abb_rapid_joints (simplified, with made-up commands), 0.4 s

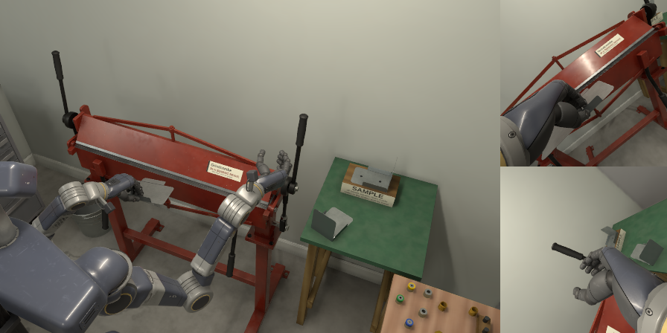R joints 30 47 1 101 24 -64 88, 618 -403 1075, 89 45 7, 45 -87 -20, 40, tips 15 19 124, 21 75 125, 4 74 125, -12 74 122, -27 77 109. L joints 14 33 -53 124 -1 -89 37, 465 8 857, 35 -17 -92, -90 19 -38, 0, tips 16 -43 123, 20 -55 125, 3 -49 125, -12 -46 120, -27 -49 109. Torso joints 409. Base. Camera -283 -731 1945, 66 29 -69, 41 -91 0
T_ROB_R: MoveAbsJ [30.4,46.6,1.3,100.6,24.1,-63.6,87.9], v10, fine, tool0;
T_ROB_R: g_MoveTo 39.9;
T_ROB_R: Set_thumb [14.5,19.4,124.3];
T_ROB_R: Set_index [21.3,74.7,125.2];
T_ROB_R: Set_middle [3.7,73.9,124.7];
T_ROB_R: Set_ring [-12.5,74.5,121.6];
T_ROB_R: Set_little [-27.1,77.1,109.2];
T_ROB_L: MoveAbsJ [13.5,33.3,-53.1,123.6,-0.9,-89.5,37.0], v10, fine, tool0;
T_ROB_L: g_MoveTo 0.0;
T_ROB_L: Set_thumb [15.9,-43.1,123.2];
T_ROB_L: Set_index [19.9,-54.9,125.2];
T_ROB_L: Set_middle [2.9,-49.4,124.7];
T_ROB_L: Set_ring [-11.9,-46.1,119.9];
T_ROB_L: Set_little [-26.7,-48.5,108.8];
Set_torso [408.6];
Set_base [0.0,0.0,0.0];

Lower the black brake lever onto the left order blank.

T_ROB_R: MoveAbsJ [27.0,54.1,-1.8,92.2,1.8,-60.9,92.8], v150, fine, tool0;
T_ROB_R: g_MoveTo 39.5;
T_ROB_R: Set_thumb [14.5,19.9,124.2];
T_ROB_R: Set_little [-27.1,77.2,109.2];
T_ROB_L: MoveAbsJ [13.5,33.3,-53.1,123.7,-1.0,-89.5,37.0], v10, fine, tool0;
T_ROB_L: g_MoveTo 0.5;
T_ROB_L: Set_thumb [14.4,-67.1,111.2];
T_ROB_L: Set_index [19.5,-35.1,115.6];
T_ROB_L: Set_middle [4.8,-42.6,120.8];
T_ROB_L: Set_ring [-10.9,-42.1,117.9];
T_ROB_L: Set_little [-26.5,-48.4,108.7];
Set_base [0.1,-0.1,0.0];
